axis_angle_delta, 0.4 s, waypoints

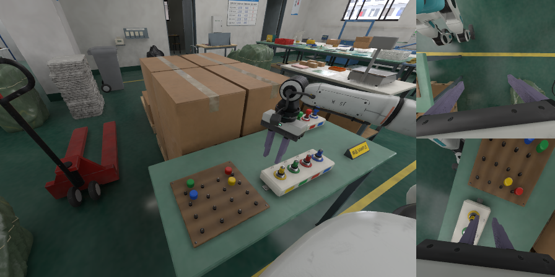R 370 -504 116, 1 -1 -100, 100 7 1, 38. L 417 342 281, 0 0 -100, 0 100 0, 128. Base. Camera 141 -50 528, 66 -46 -59, -58 -82 0

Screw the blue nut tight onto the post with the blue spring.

right position: 4.5 13.9 -2.6; rotation: 0.03 0.05 -1.00 5.6
left position: 0.0 0.0 0.0
base: 0.0 0.0 0.0
